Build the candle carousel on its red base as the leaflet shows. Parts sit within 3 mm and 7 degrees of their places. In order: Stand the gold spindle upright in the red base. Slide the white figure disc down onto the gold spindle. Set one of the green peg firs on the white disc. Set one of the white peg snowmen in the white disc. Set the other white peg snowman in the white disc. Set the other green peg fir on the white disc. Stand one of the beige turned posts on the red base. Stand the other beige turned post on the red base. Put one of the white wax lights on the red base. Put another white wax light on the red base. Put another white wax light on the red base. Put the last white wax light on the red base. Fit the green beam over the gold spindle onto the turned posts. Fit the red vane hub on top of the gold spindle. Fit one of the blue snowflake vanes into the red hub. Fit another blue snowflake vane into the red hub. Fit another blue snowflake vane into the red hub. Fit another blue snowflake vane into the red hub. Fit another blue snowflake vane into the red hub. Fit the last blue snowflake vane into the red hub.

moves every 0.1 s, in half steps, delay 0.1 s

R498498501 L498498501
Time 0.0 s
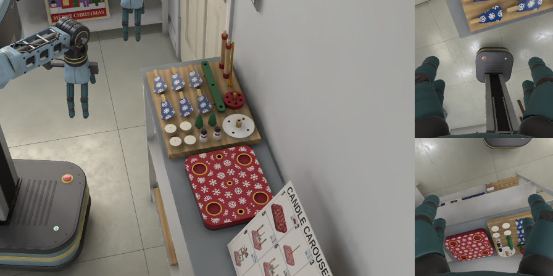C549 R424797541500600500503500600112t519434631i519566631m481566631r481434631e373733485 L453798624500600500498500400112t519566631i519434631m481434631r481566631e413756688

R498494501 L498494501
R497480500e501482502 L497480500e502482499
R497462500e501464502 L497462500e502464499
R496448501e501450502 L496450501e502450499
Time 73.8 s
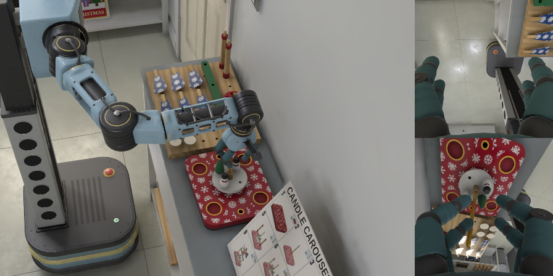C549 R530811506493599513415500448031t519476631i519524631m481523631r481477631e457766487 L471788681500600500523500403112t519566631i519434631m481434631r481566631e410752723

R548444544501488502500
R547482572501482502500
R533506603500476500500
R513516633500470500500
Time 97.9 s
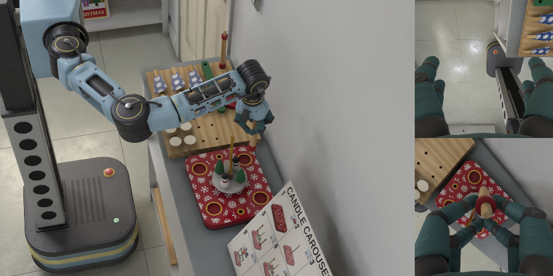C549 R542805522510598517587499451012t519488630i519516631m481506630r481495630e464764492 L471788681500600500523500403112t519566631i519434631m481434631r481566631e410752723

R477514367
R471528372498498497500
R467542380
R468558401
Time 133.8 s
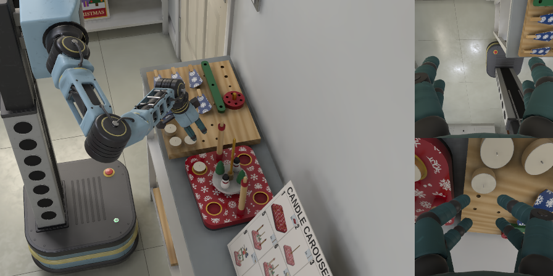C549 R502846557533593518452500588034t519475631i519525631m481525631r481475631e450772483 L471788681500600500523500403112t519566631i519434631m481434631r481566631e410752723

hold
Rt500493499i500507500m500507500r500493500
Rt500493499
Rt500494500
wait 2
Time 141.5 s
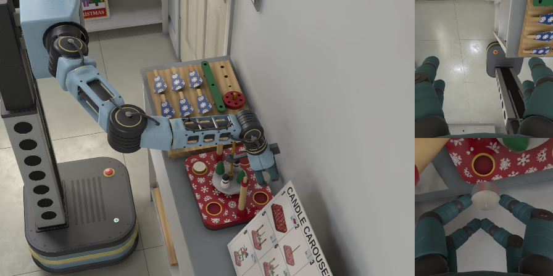C549 R555835504535594502494500600032t519479631i519526631m481501629r481489629e461771490 L471788681500600500523500403112t519566631i519434631m481434631r481566631e410752723

R500590497499506498500
R497568500e518518517
R496538501
hold
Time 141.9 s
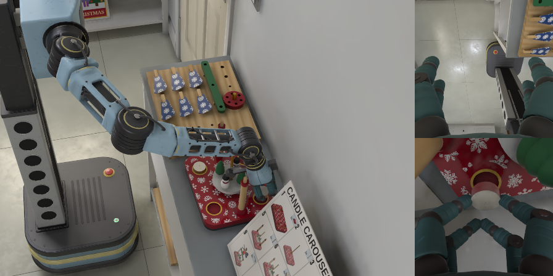C549 R556850503536593501497500600032t519479631i519526631m481501629r481489629e463776493 L472788681500600500523500403112t519566631i519434631m481434631r481566631e410752723

R497504500
hold
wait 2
R497500502
R497504502
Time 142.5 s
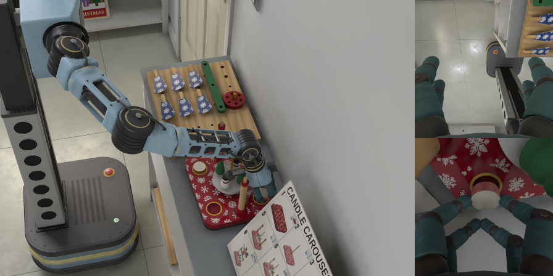C549 R556851503536593500498500600032t519479631i519526631m481501629r481489629e463776493 L471788681500600500523500403112t519566631i519434631m481434631r481566631e410752723

R497508502503500500500
R498510501
R498510501
R498508501
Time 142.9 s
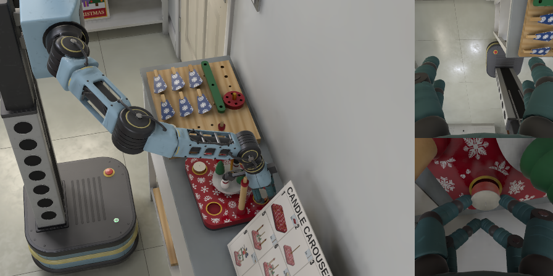C549 R556853503536593501498499600032t519479631i519526631m481501629r481489629e464776493 L471788681500600500523500403112t519566631i519434631m481434631r481566631e410752723

R498508501
R496508501
R496508501
hold
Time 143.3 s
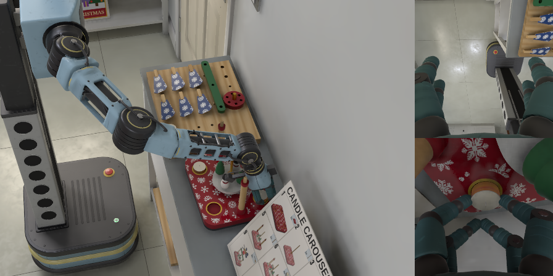C549 R556854503536593502498499600032t519479631i519526631m481501629r481489629e464777494 L471788681500600500523500403112t519566631i519434631m481434631r481566631e410752723

hold
R498498501
hold
hold
Rt500504499i500492498m500497498r500504499
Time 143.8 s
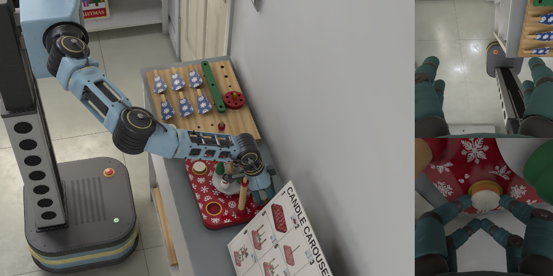C549 R556855503536593502498499600032t519479631i519526631m481501629r481489629e464777494 L471788681500600500523500403112t519566631i519434631m481434631r481566631e410752723

Rt499500500i500499500m500499500r500499500
Rt500498500i500502500m500502500r500498500
Rt500496500i500504500m500504500r500496500
Rt500490500i500510500m500517501r500487501
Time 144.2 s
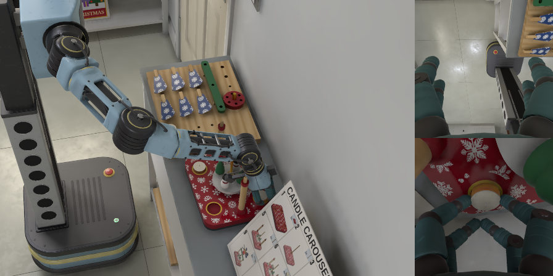C549 R556855503536593502498499600035t518477631i519528631m481502629r481487629e464777494 L471788681500600500523500403112t519566631i519434631m481434631r481566631e410752723

Rt500487500i500512500m500527502r500483502
Rt500491500i500506500m500524502
Rt500497500i500498500m500516501r500491501
Rt500503500i500495500r500495500
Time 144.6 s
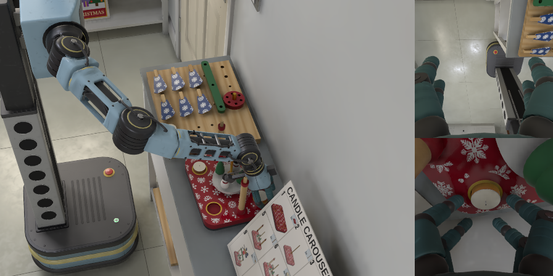C549 R556855503536593502498499600056t519465631i519538631m481524631r481473631e464777494 L471788681500600500523500403112t519566631i519434631m481434631r481566631e410752723

Rt500503500m500504500
Ri500497500r500498500
R497496500
R497488500
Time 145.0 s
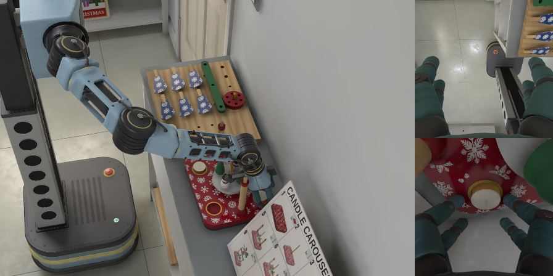C549 R556855503536593502498499600049t519468631i519533631m481532631r481468631e464777494 L471788681500600500523500403112t519566631i519434631m481434631r481566631e410752723

R498476501
R497450502498506501500
R497416502499516506500
R494382505500530510500
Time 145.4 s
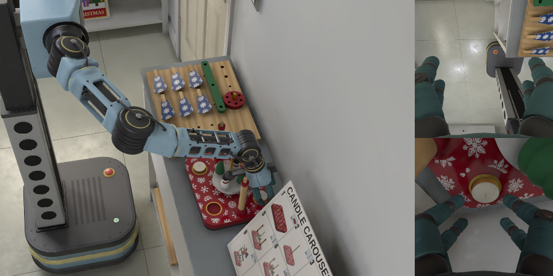C549 R556850503535594501499500600049t519468631i519532631m481532631r481468631e464776493 L471788681500600500523500403112t519566631i519434631m481434631r481566631e410752723

R490356510501544514500
R484344515503556518500
R476344521506564521500
R465354529509566521500e522454519 Le502498499
